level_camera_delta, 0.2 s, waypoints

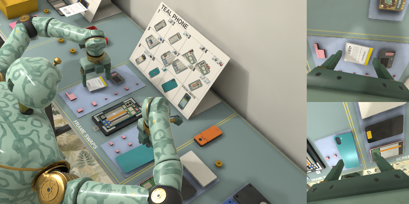R 93 1043 734, 0 100 0, 56 0 -83, 87. L -128 1108 1117, 0 100 -1, 87 0 49, 91. Base. Camera 1145, 7 74 67, 99 -10 0

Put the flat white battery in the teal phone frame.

R500500500500500500500 L499510499500499500500 B500500500
